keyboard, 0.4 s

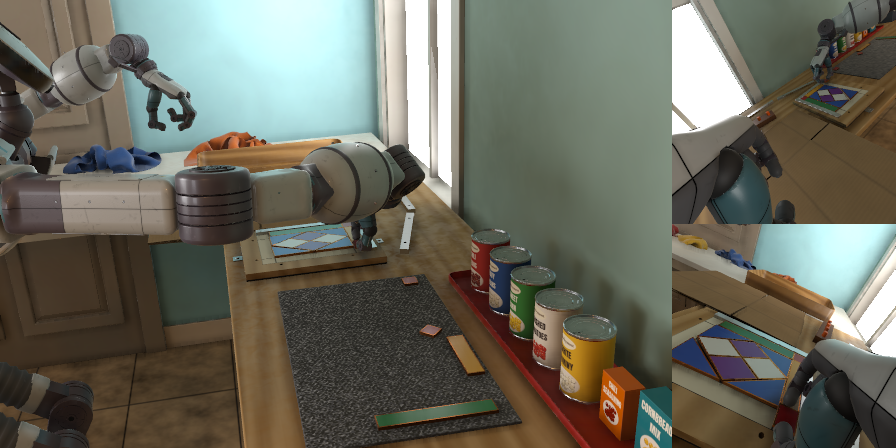R 17 608 1482, -19 98 7, -17 -11 98, 12, tips 25 34 134, 26 77 136, 9 55 79. L -467 420 1894, -3 98 -17, -99 0 17, 19, tips 25 -31 133, 25 -86 135, 9 -54 93. Camera 641, -2 35 94, 100 6 0

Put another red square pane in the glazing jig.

R> d2 f9 w2 i1 q1 l1 x12 L> x1
